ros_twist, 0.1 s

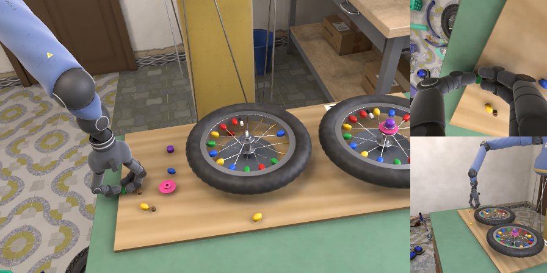R 648 -481 20, 0 0 -100, -24 97 0, 5, tips 0 -16 158, 15 8 158, -15 14 161. Camera 1359 -313 789, -74 9 -67, 22 97 -11

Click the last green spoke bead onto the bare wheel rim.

twist: {linear: {x: 0.000, y: 0.000, z: 0.000}, angular: {x: 0.00, y: 0.00, z: 0.00}}
gripper: {position: 0.013}
thumb: {thumb_x: 0.000, thumb_y: -0.024, thumb_z: -0.003}
index: {index_x: 0.000, index_y: 0.022, index_z: -0.001}
middle: {middle_x: 0.000, middle_y: 0.021, middle_z: 0.000}
